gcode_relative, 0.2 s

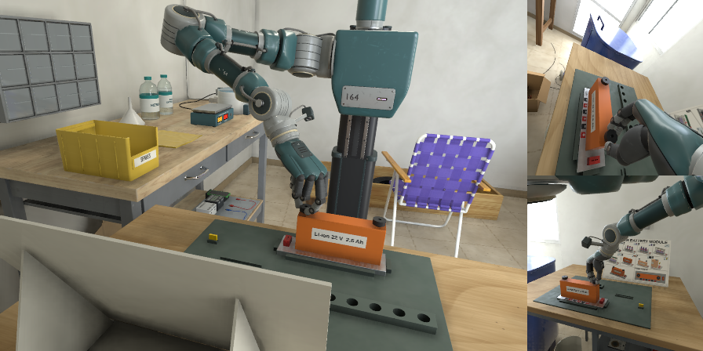R 433 -71 938, 0 0 -100, 50 86 0, 17, tips 15 28 124, 24 61 126, 6 59 125, -11 43 56, -22 42 51. Base. Camera 1101 28 1250, -90 -26 -35, -29 96 4

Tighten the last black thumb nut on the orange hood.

G91 G1 X0.0 Y-0.3 Z-0.2 A0.0 B-0.2 C-11.5 S2.1
